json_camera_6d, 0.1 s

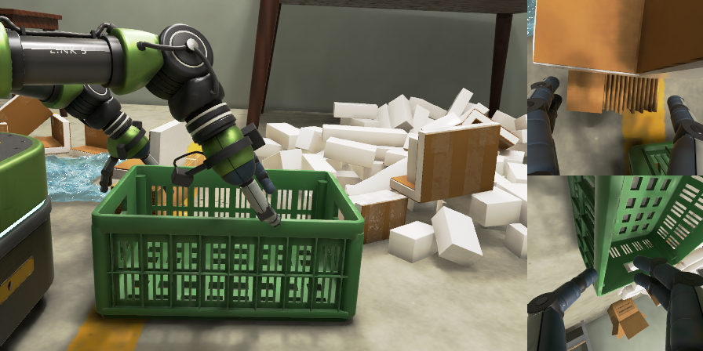R 4 40 710, 42 61 67, -28 -62 74, 44, tips 0 -30 145, 12 30 147, -12 30 147. L -286 24 1109, 1 80 60, 99 8 -12, 126, tips 0 75 145, 12 -74 147, -12 -74 147. Camera 419, 5 -96 -26
{"right": {"position": [0.004, 0.040, 0.710], "rotation": [-0.864, 0.496, 0.092, -0.276, -0.618, 0.736], "gripper": 0.044, "thumb": [0.000, -0.030, 0.145], "index": [0.012, 0.030, 0.147], "middle": [-0.012, 0.030, 0.147]}, "left": {"position": [-0.286, 0.024, 1.109], "rotation": [0.148, -0.591, 0.793, 0.989, 0.081, -0.124], "gripper": 0.126, "thumb": [0.000, 0.075, 0.145], "index": [0.012, -0.074, 0.147], "middle": [-0.012, -0.074, 0.147]}}

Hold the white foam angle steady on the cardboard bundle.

{"right": {"position": [0.004, 0.064, 0.716], "rotation": [-0.864, 0.495, 0.093, -0.273, -0.616, 0.739], "gripper": 0.044, "thumb": [0.000, -0.031, 0.145], "index": [0.012, 0.031, 0.147], "middle": [-0.012, 0.029, 0.147]}, "left": {"position": [-0.287, 0.040, 1.119], "rotation": [0.146, -0.621, 0.770, 0.989, 0.078, -0.125], "gripper": 0.126, "thumb": [0.000, 0.075, 0.145], "index": [0.012, -0.073, 0.146], "middle": [-0.012, -0.074, 0.147]}}
